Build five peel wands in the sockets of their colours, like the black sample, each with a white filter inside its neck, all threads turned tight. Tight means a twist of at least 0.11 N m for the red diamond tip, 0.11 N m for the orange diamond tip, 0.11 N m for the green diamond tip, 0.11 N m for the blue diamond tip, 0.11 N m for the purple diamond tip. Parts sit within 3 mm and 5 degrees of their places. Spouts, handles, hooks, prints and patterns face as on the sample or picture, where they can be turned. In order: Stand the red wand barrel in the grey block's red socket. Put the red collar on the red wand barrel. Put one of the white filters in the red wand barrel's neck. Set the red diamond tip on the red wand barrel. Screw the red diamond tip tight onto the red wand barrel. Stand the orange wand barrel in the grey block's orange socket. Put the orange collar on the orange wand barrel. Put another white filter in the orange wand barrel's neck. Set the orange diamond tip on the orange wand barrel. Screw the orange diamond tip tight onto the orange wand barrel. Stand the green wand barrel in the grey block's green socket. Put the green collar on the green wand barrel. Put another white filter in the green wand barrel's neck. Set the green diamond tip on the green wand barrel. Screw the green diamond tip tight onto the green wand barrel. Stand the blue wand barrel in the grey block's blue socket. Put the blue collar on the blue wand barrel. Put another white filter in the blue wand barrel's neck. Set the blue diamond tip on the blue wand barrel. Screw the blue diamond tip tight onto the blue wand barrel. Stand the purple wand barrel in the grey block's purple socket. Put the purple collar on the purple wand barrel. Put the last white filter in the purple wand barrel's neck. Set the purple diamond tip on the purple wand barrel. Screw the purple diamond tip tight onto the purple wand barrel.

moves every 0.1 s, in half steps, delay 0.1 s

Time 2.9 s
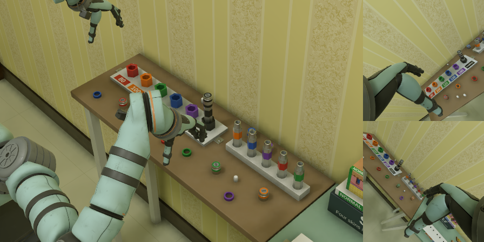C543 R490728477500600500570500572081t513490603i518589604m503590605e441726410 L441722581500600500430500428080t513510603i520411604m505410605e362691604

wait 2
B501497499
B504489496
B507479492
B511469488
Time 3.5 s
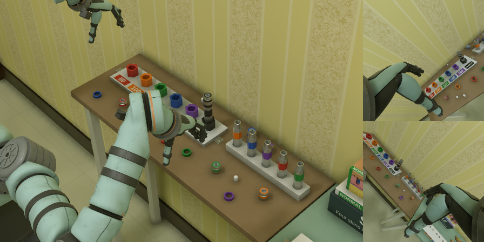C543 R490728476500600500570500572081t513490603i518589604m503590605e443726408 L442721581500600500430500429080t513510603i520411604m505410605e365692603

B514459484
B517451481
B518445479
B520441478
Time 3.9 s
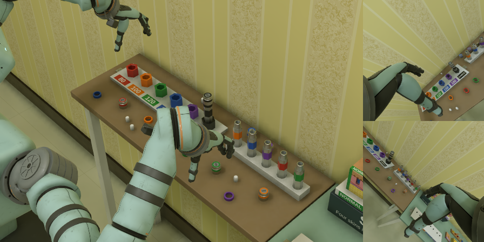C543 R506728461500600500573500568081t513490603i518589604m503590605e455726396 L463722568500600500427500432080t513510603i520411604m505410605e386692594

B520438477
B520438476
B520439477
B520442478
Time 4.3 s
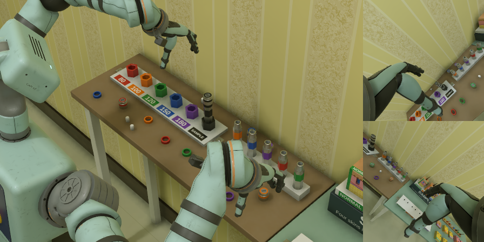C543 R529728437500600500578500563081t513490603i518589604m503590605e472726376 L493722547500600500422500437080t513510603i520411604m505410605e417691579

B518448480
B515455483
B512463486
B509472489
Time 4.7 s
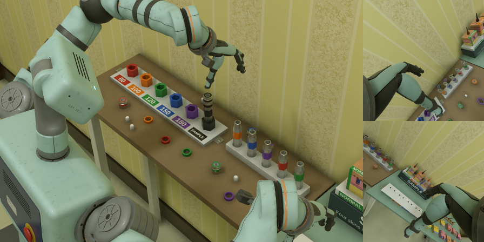C543 R545729417499600500581500558081t513490603i518589604m503590605e486726358 L516722529500600500419500442080t513510603i520411604m505410605e443691564

B506483493
B503493497
hold
hold
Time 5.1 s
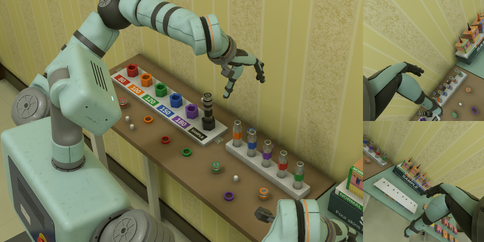C543 R553728406500600500583500556081t513490603i518589604m503590605e491726351 L526722519500600501417500444080t513510603i520411604m505410605e452691558

hold
hold
hold
hold
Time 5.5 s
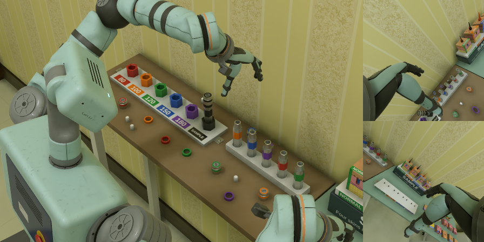C543 R552728408500600500583500556081t513490603i518589604m503590605e490726352 L525722520500600500417500444080t513510603i520411604m505410605e453691558

hold
hold
hold
L500502500500504500500t500498501i500505501m500503500
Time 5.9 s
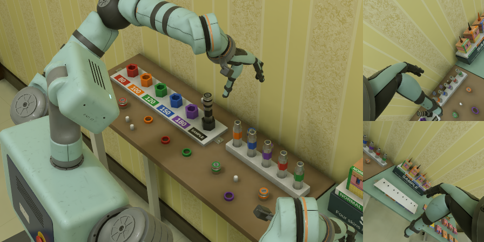C543 R552728407500600500583500556081t513490603i518589604m503590605e490726352 L526722520500600500417500444080t513510603i520411604m505410605e452691558

L504508501500506500500t500492501i500511501m500508500
L509520502500510500500t500488501i500514501m500512500
L515532504500514500500t500488501i500511500m500512500
L525548507500514500500i500504500m500510500
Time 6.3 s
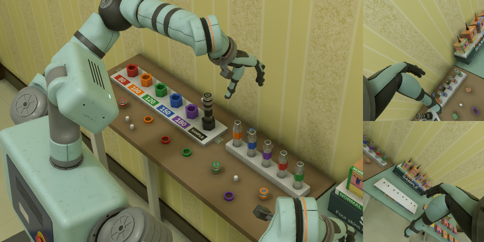C543 R552728407500600500583500556081t513490603i518589604m503590605e490726352 L527724520500600500415500448073t513505604i520421606m505418605e454694559

L536566509498514499500t500494499i500503500m500505500
L541578509498514499500t500497498m500503500
L543582510501514498500t500501500i500505500m500504500
L544584508501514498500t500501500i500501500m500501500
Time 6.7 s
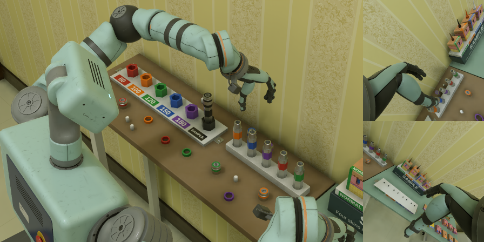C543 R552728407500600500583500556081t513490603i518589604m503590605e490726352 L535738521499600500409499457055t513495605i520427606m505427605e459706562

L544584508498514499500t500495500i500501500m500502500
L541586509498514499500t501486499i500504500m500505499
L541586509500514497500t500499500i500499500m500499500
L537578508500514497500
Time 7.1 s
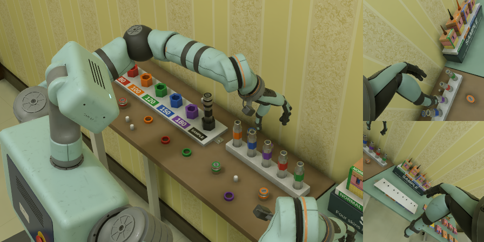C543 R552728407500600500583500556081t513490603i518589604m503590605e490726351 L545758523499600500405499468048t513491605i520430606m505430605e465721562

L530568507501512498500
L521550506501510498500
L510534503498510499500
L502520501498506499500
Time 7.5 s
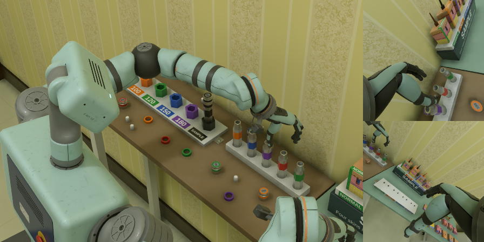C543 R552728407500600500583500556081t513490603i518589604m503590605e490726352 L553773524500600500403500477052t513493605i520428606m505428605e467732560

L499512502
L497504500500502500500
hold
hold
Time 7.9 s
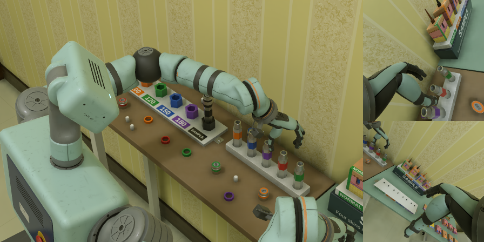C543 R552728407500600500583500556081t513490603i518589604m503590605e490726351 L553777524500600500402500480053t513493605i520428606m505428605e467735561

hold
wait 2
L494494501
hold
hold
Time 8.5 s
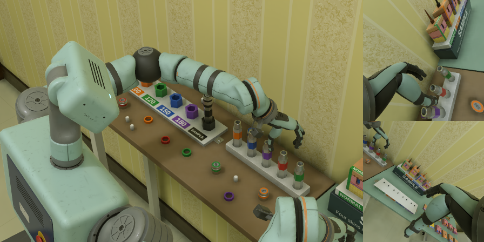C543 R552728407500600500583500556081t513490603i518589604m503590605e490726351 L553777524500600500402500480053t513493605i520428606m505428605e467735561

hold
L497512500t500498500i500504500m500504500
L496528499t500492500i500509500m500510500
L494544501501500498500t500490500i500511500m500512500
L494552501t500490500i500512500m500512500
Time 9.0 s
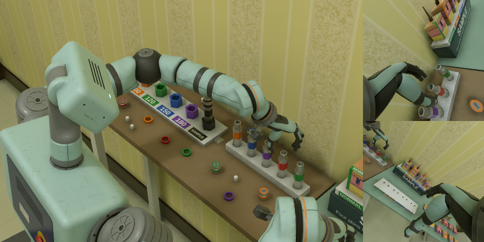C543 R552728407500600500583500556081t513490603i518589604m503590605e490726351 L553780524500600500402500480047t513492605i520432606m505431605e467737561

L496552499t500490500i500513500m500512500
L497544500t500489500i500513500m500512500
L497532500t500488500i500507500m500505500
L497520500t500497499m500505499
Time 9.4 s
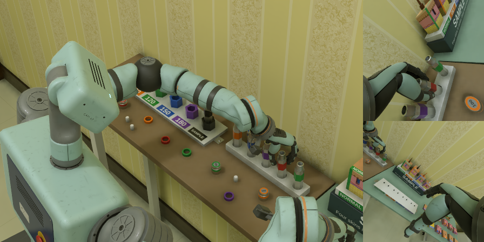C543 R552728407500600500583500556081t513490603i518589604m503590605e490726351 L553790524500600500402500480024t513481605i520445606m505444606e467743561

Lt500496498i499504498m500501499
Lt501493497i499508497m500503498
Lt501491497
L496498499
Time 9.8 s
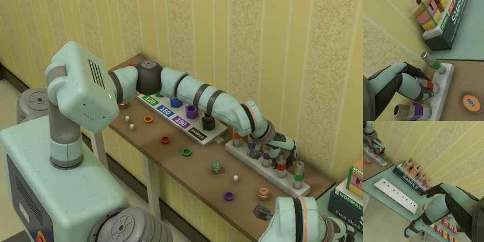C543 R552728407500600500583500556081t513490603i518589604m503590605e490726352 L553794524500600500402500480017t512478605i520447606m505449605e467745560

hold
Li498507498
Lt502492498
hold
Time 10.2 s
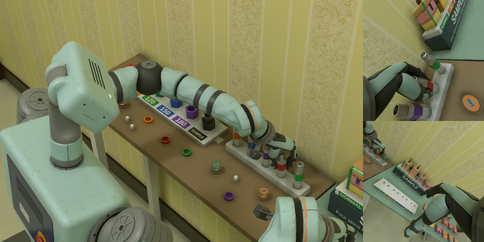C543 R552728407500600500583500556081t513490603i518589604m503590605e490726352 L553794524500600500402500480016t512477604i521448606m505449604e467745561

L497498500500502500500
hold
hold
L494490501
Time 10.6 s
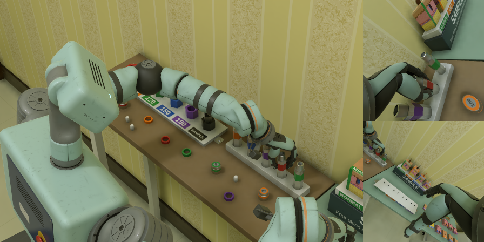C543 R552728407500600500583500556081t513490603i518589604m503590605e490726352 L553794524500600500402500481016t513477604i520447606m505449604e467745561

L496480502
L497464500
L497446500
L495422504
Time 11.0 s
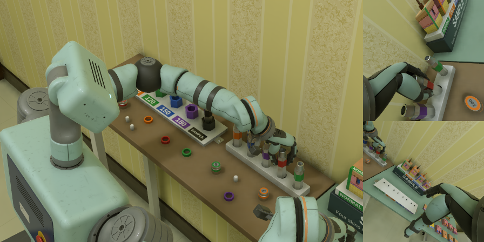C543 R552728407500600500583500556081t513490603i518589604m503590605e490726352 L553789524500600500402500481016t513477604i520447606m505449604e467743561

L490402507
L480396520
L467402533
L453418552
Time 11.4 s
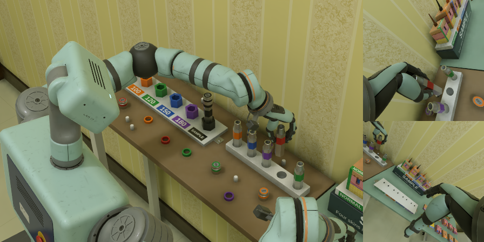C543 R552728407500600500583500556081t513490603i518589604m503590605e490726351 L551772526500600500402500481016t513477604i520447606m505449604e465733564

L439436567
L429454577
L425470582
L424482583
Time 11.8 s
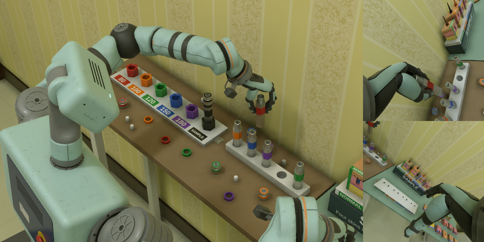C543 R552728407500600500583500556081t513490603i518589604m503590605e490726352 L537757542501600500402501481016t513477604i520447606m505449604e454726576

L424488583
L423494585
L425500586
L423504585
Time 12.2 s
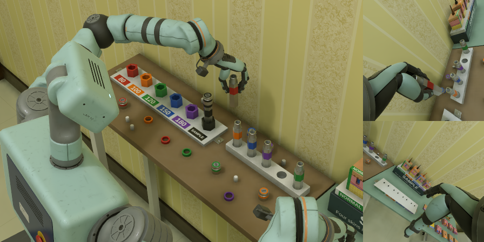C543 R552728407500600500583500556081t513490603i518589604m503590605e490726351 L522755560501600500402501481016t513477604i520447606m505449604e435726588

L423506585
L423508585
L423510585t502492498i499508497m500501500
L424512583
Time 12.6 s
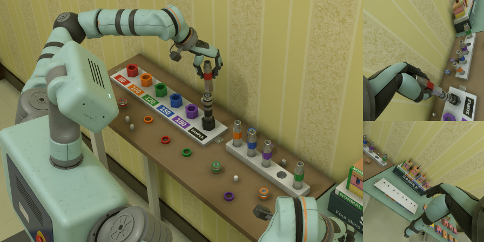C543 R552728407500600500583500556081t513490603i518589604m503590605e490726351 L505757579501600500402501481016t513477604i520447606m505449604e415727594

L425512582
L425514582
L425514582
L427516580
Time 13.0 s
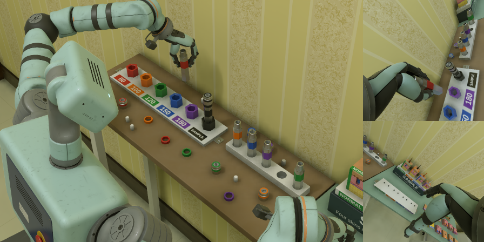C543 R552728408500600500583500556081t513490603i518589604m503590605e490726351 L489761597501600500402501481016t513477604i521448605m505449605e395727595

L427518580
L427518580
L427520580
L427520580
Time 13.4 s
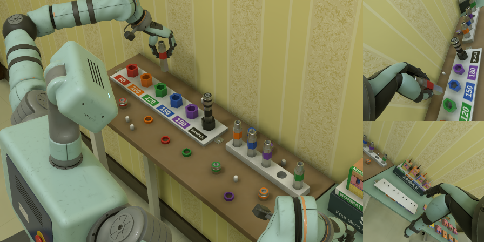C543 R552728408500600500583500556081t513490603i518589604m503590605e490726352 L476765613500600500402500481016t513477604i521448605m505449605e382725592

L428522578
L428526578
L429530577
L434534570e499506502
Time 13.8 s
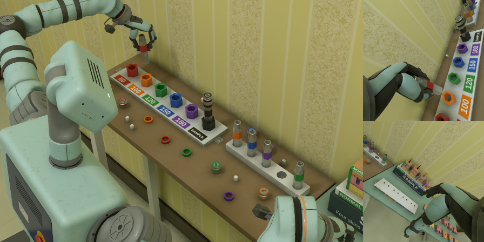C543 R552728408500600500583500556081t513490603i518589604m503590605e490726352 L458771633501600500402500481016t513477604i521448605m505449605e375724589

L443536562
L460534543
L476532522
L488522509
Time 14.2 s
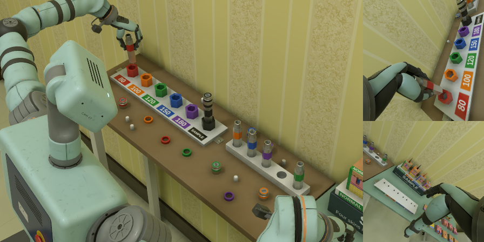C543 R552728408500600500583500556081t513490603i518589604m503590605e490726351 L448780645500600500402500481016t513477604i521448605m505449605e375727590

L496514502500498500500t503492498i498508497
L498504499
hold
hold
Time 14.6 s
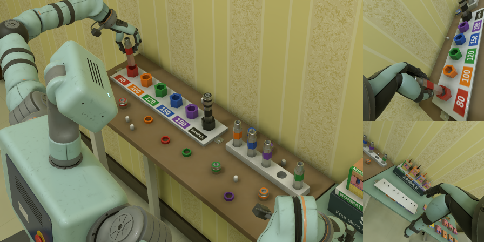C543 R552728408500600500583500556081t513490603i518589604m503590605e490726351 L447783646500600500402500480016t513477604i520448605m505449605e375728590

hold
hold
L501496496
hold
L500496497
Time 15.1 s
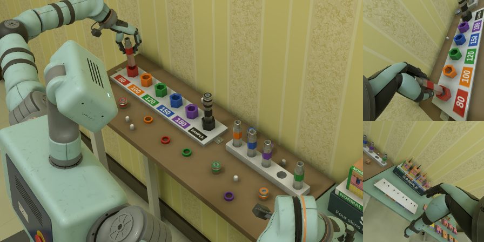C543 R552728408500600500583500556081t513490603i518589604m503590605e490726351 L447783645500600500402500480016t513477604i520448605m505449605e375728590

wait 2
L500500500500494503500
L500504503501488506500
L502506504498486506500
L503506502498486506500
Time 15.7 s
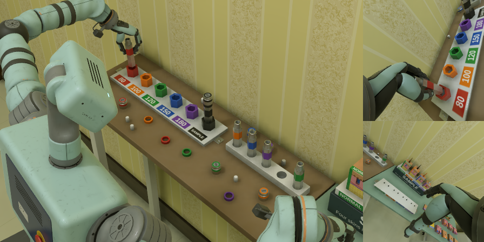C543 R552728408500600500583500556081t513490603i518589604m503590605e490726351 L447784646498600500403498476016t513477604i520448605m505449605e376728590

L500510500
L498514499
L498518499
L498522499
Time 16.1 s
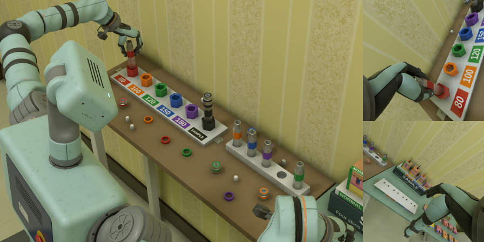C543 R552728408500600500583500556081t513490603i518589604m503590605e490726351 L448787646495600499405495470016t513477604i520448605m505450605e377729591

L498520499500498500500
L500518497
L500512497
L498504499
